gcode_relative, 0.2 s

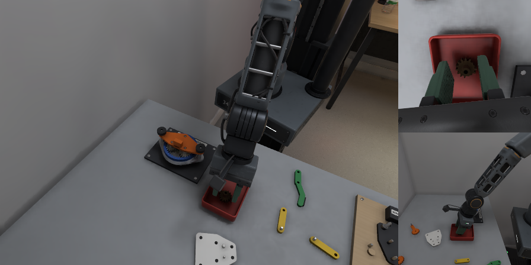R 476 159 44, 31 11 -95, 36 -93 1, 36. Base. Camera 758 279 566, -54 -41 -74, -65 76 5

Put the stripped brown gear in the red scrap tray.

G91 G1 X-5.3 Y-2.6 Z34.8
